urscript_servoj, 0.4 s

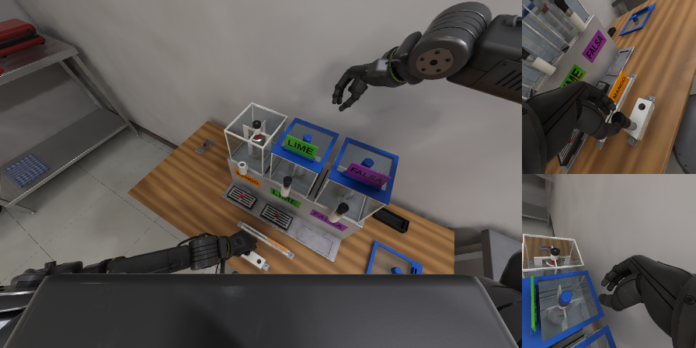R joints 122 64 -112 118 84 -54 51, 511 -198 485, 1 21 -98, 98 18 5, 12, tips 12 27 104, 20 52 105, 6 52 105, -9 34 55, -18 33 50. L joints 9 48 -73 128 9 -49 20, 231 51 110, 0 0 -100, -49 87 0, 21, tips 12 -23 104, 20 -56 105, 5 -56 105, -9 -33 54, -18 -33 49. Torso joints 833. Base. Head 0 57. Camera 122 -1 763, 54 0 -84, 0 -100 0
servoj([2.1311, 1.1166, -1.9508, 2.0589, 1.4650, -0.9441, 0.8975]) # right
rq_move(216) # right
set_thumb([0.012, 0.027, 0.104]) # right
set_index([0.020, 0.052, 0.105]) # right
set_middle([0.006, 0.052, 0.105]) # right
set_ring([-0.009, 0.034, 0.055]) # right
set_little([-0.018, 0.033, 0.050]) # right
servoj([0.1572, 0.8320, -1.2813, 2.2373, 0.1623, -0.8474, 0.3501]) # left
rq_move(190) # left
set_thumb([0.012, -0.023, 0.104]) # left
set_index([0.020, -0.056, 0.105]) # left
set_middle([0.005, -0.056, 0.105]) # left
set_ring([-0.009, -0.033, 0.054]) # left
set_little([-0.018, -0.033, 0.049]) # left
set_torso([0.833])
set_base([0.000, 0.000, 0.0000])
set_head([0.0017, 0.9989])

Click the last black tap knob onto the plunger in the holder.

set_index([0.020, 0.051, 0.105]) # right
servoj([0.1586, 0.8343, -1.2799, 2.2488, 0.1654, -0.8570, 0.3507]) # left
rq_move(227) # left
set_thumb([0.013, -0.028, 0.104]) # left
set_index([0.020, -0.048, 0.105]) # left
set_middle([0.005, -0.049, 0.105]) # left
set_ring([-0.009, -0.033, 0.056]) # left
set_little([-0.017, -0.033, 0.050]) # left
set_base([0.000, 0.000, 0.0002])
